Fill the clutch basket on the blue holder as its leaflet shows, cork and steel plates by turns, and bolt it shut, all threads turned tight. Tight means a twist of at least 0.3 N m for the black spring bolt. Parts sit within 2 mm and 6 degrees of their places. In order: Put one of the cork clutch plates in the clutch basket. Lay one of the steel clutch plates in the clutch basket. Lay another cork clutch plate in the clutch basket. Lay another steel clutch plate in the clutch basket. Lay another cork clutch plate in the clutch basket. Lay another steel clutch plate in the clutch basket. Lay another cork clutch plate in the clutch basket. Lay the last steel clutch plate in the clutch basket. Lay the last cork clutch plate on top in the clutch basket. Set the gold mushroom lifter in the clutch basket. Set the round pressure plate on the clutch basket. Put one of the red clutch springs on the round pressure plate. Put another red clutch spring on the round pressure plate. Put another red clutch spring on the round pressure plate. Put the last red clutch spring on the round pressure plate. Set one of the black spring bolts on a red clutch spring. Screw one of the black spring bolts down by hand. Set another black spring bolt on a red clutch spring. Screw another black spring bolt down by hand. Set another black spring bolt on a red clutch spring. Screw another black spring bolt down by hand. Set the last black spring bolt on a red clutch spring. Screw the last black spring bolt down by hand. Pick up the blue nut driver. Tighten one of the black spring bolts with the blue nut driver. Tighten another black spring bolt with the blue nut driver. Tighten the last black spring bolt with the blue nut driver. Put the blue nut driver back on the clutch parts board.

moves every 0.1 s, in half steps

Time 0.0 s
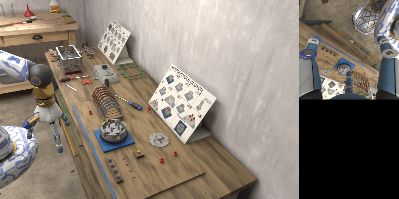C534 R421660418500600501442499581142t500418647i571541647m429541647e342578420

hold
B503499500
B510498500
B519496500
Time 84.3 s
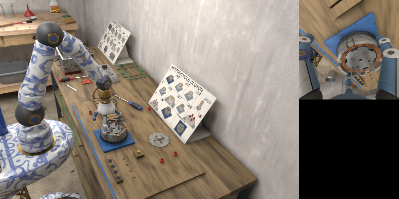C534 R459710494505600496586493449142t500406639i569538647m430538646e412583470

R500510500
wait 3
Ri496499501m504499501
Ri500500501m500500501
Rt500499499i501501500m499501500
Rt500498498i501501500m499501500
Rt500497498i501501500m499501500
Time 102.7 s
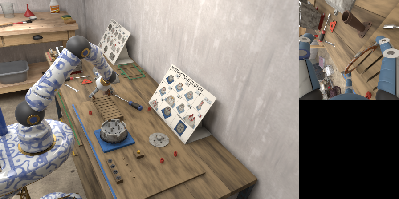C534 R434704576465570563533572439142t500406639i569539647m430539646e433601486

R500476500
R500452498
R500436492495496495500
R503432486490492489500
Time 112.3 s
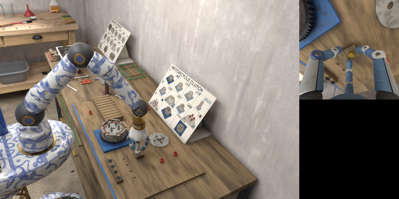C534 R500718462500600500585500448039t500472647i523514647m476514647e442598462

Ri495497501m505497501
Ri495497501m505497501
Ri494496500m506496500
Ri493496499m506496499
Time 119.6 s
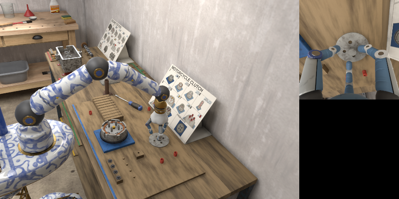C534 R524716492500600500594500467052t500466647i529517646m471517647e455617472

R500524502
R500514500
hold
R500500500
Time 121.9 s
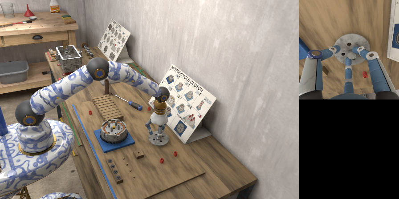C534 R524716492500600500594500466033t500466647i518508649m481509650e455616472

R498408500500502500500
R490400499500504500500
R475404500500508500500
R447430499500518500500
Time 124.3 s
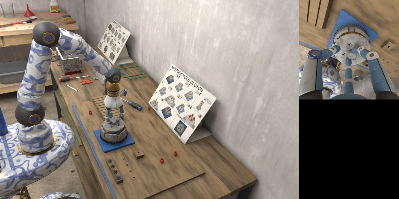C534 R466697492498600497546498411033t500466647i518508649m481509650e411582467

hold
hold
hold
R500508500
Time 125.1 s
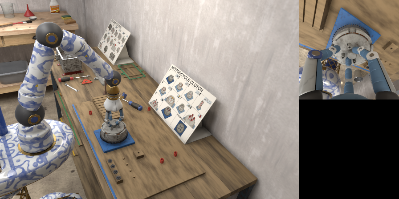C534 R466702492498600497546498411033t500466647i518508649m481509650e413583469

hold
hold
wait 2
R500500500i495499498m506499498
R500502500i498500500m502500500
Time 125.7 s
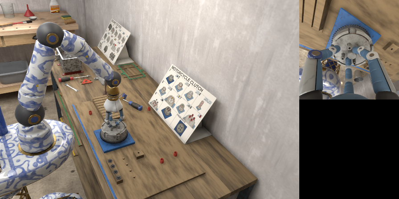C534 R466702492498600497546498411033t500466647i518508649m481509650e413583469

Rt500499500i501500500m499500500
R500502500t500498500i501501500m499501500
R500500500t500497500i502501499m498501499
R500494500t500497500i502502499m498502499
R498472501500498500500t500494500i506504499m495504499
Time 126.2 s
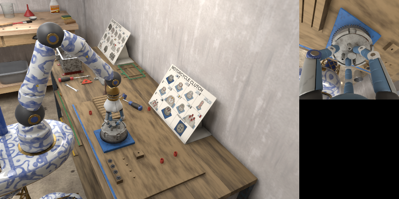C534 R466703492498600497546498411038t500464647i520508649m479509650e413583469

R491452510500490500500t500493500i509507499m491507498
R465460539500468500500t500496500i509507499m491507498
R441480567500446502500t500501500i506505499m494505498
R430494581500436502500t500504500i502503499m498502499
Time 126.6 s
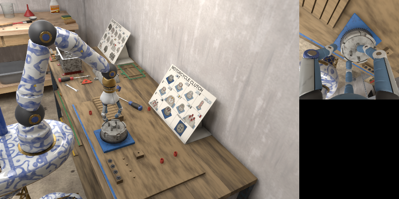C534 R459695499499600497564499424056t500458647i529515648m471516648e407581467

R429498583502434500500t500505500i500501499
R427500584504432501500t500504500
R427500584503432503500t500504500
R427500584501432502500t500504500
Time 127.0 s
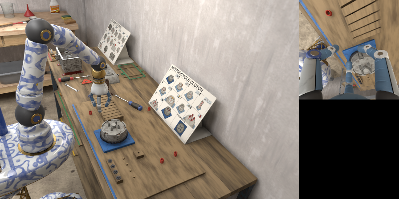C534 R444695517500600498593499463053t500464647i529516647m470517647e404581470

R429502583502432500500
R430510581504430501500t500502500
R435526576504430501500
R453558554502436500500
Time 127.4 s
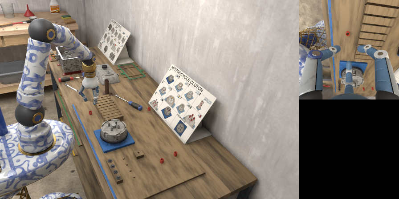C534 R429697534500600499599500514051t500467647i529516647m471517647e404583477

R474586530502446500500
R489588512501458502500
R497570503502472500500
R502540499502486500500
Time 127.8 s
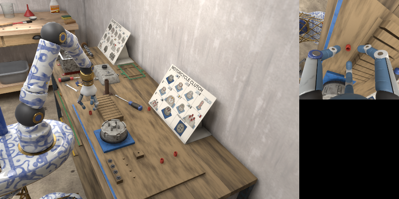C534 R426714538500600499590500544051t500467647i529516647m471517647e410589488

hold
R500500498
hold
hold
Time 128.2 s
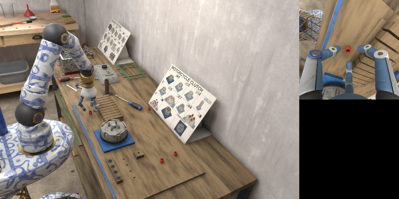C534 R426716538500600500589500546051t500467647i529516647m471517647e411590489

hold
R501512496t500506500i495497500m506497500
R501526494t500512500i490494500m511494500
R501528496t500512500i489494500m512493500
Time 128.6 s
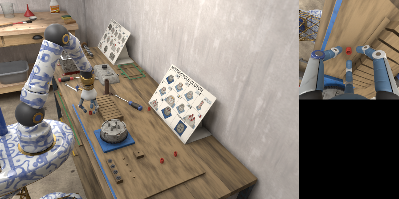C534 R426719538500600500589500546042t500472647i525514647m475515647e411591490

R500522500t500513500i489494500m512493499
R500512500t500511500i489494500m511494499
R500504500t500505498i494496497m507496497
Rt500502500i498499500m502499500
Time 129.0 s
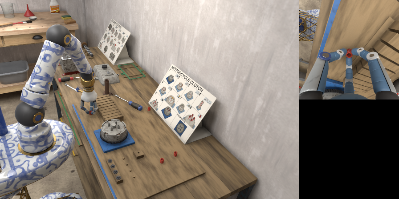C534 R426722537500600500589500546015t500485647i514508647m487508647e412593492

Rt500504498i495497498m504498498
Rt500511496i488494495m511494495
Rt500516492i480489488m518489488
Rt500517491i480488487m520488487
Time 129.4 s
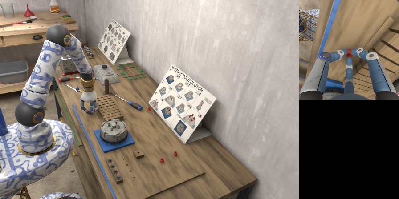C534 R426722537500600500589500546012t500486646i512508646m488507646e412593492

hold
R500494500
R500472500m518488489
R500442500
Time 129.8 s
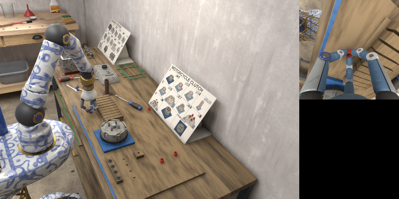C534 R426718538500600500589500546011t500487646i512508646m489507646e411591490

R500414498
R503398495
R518400480498502500500
R536414464498506500500
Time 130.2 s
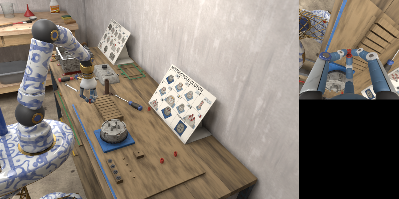C534 R428698535500600500589499545011t500487646i512508646m489507646e405584478

R560448445500510500500
R574478430500512502500
R580494422498512501500
R581498420498514500500i482487488m517487488
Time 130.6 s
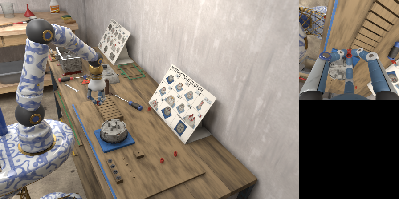C534 R444693520499600500593500538011t500487646i512507646m489507646e404581469

R580500422498514500500
R582500422498512500500
R582500422498512500500
R578502423499514498500
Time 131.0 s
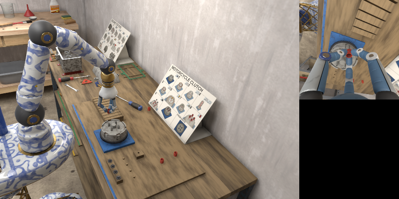C534 R461693504499600500596501528011t500486646i512507646m488507646e408581465

R564508438499512498500
R546514456500508500500
R524510477500504500500
R508504492
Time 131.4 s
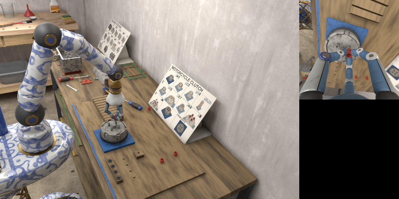C534 R469695496499600501597501523011t500486646i512507646m488507646e413582464

R500500498499500498500
hold
hold
R500508502
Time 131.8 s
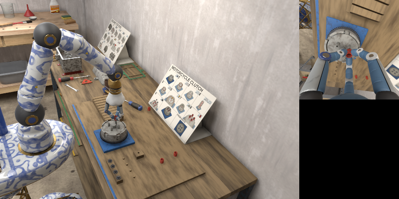C534 R469695496500600500597500524011t500486646i512507646m488507646e413582464

R500516502i483487489
R500520500
R500518500
R500510500
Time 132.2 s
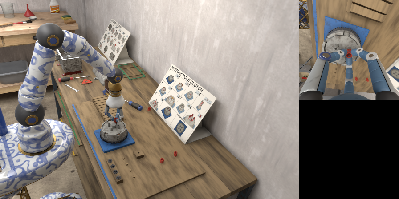C534 R469699496500600500597500524011t500486646i512507646m489507646e415583465

hold
hold
R500512500
R500522500
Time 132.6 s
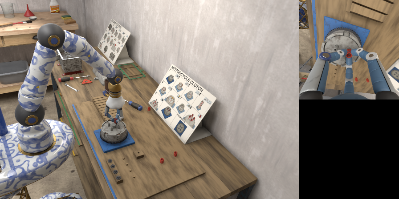C534 R469700496500600500597500524011t500486646i512507646m489507646e415583466

R500516500
hold
hold
R500500500
Rt500512494i487489492m513489492
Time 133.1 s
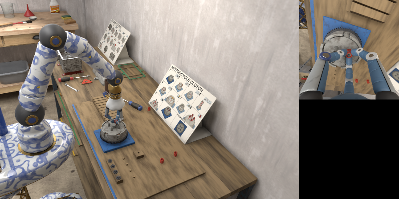C534 R469702496500600500597500523011t500486646i512507646m489507646e416584466

R500502500t500504498i495496497m505496497
Rt500499500i500501500m499500500
R500502500t500499500i501501500m499501500
R500502500t500499500i501501500m499501500
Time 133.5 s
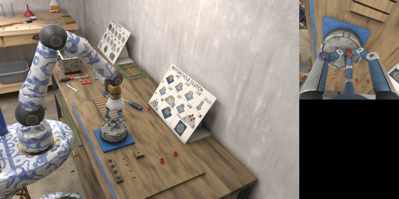C534 R469703496500600500597500523015t500484647i513508647m487508646e417584467

R500500500t500498500i502501500m498501500
R502494500t500494500i505503500m495503500
R505472497t500488500i510505500m490506500
R513452489t500485500i514507500m486508500
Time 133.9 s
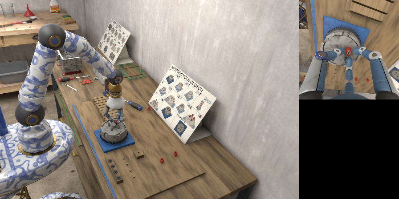C534 R470699495500600500597500524030t500476647i519511647m481511646e416584466

R541460467
R574480447i507504500
R591496437
R593498435e558522484
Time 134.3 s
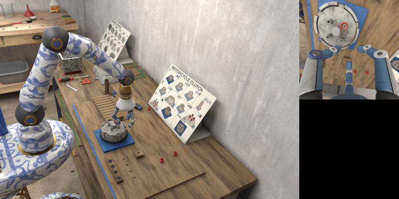C534 R485695484500600500597500524049t500467647i528516647m472517646e420585463

R591500435
R594500433
R591500435
R591500435
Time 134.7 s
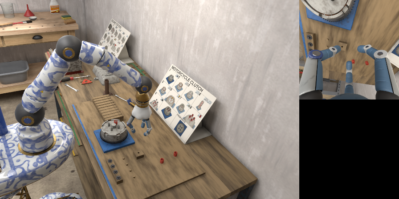C534 R504695471500600501597500524050t500467647i528516647m471517646e433591459

R591500435
R591500435
R591508437
R583524441
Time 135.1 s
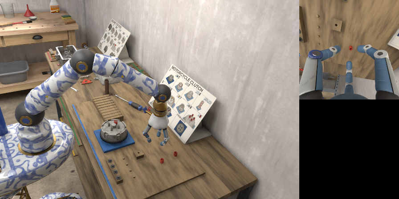C534 R523696457499600501597500524050t500467647i528516647m471517646e446601455

R560558458498500500500
R535586476
R515588491499500498500
R504572501
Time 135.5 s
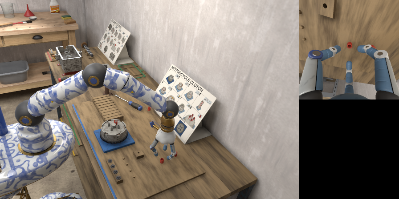C534 R530712452499600500597501524050t500467647i528516647m471517646e456613452

R500542502
hold
hold
hold
R500500502
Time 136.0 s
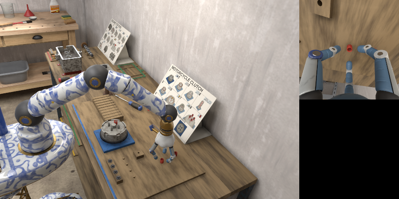C534 R530716452500600500597500524050t500467647i528516647m471517646e458615452

hold
hold
R500498502
hold
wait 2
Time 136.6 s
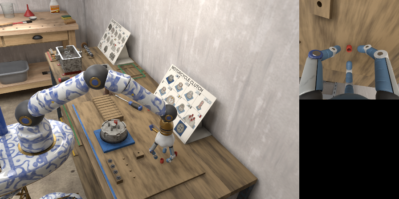C534 R530716452500600500597500524050t500467647i528516647m471517646e458615452

R500514502t500506500i495497500m504497500
R501526504t500512500i490494500m509494500
R501530504t500512500i489494500m510494500
R500524502t500513500i489494500m510494500
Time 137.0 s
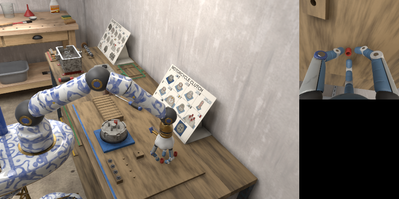C534 R530721453500600500597500524029t500478647i520511647m479512647e459617453

Rt500511500i489494500m511494500
Rt500506500i495497500m509495500
R500500498t500504500i495497500m505497500
Rt500503499i496497498m504498498
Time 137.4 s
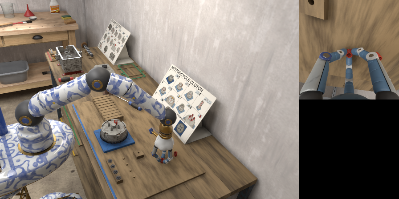C534 R530722453500600500597500524014t500486647i513507648m486508648e459618453

Rt500510495i488493493m510494493
Rt500514492i482490488m516491489
Rt500511494i487493492m512493492
Rt500509496i488494494m512493494
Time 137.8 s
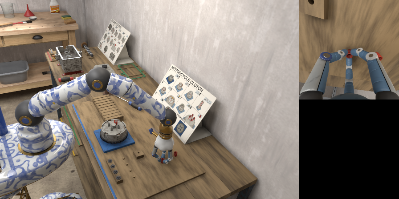C534 R530722453500600500597500524011t500488646i511506646m487508646e459618453

Rt500510495i487493493m514492493
Rm514491492
Ri486493492
hold
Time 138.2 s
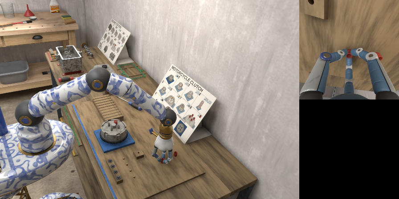C534 R530722453500600500597500524011t500488646i511506646m486508646e459618453

hold
R500472500
R500444500
R498416500
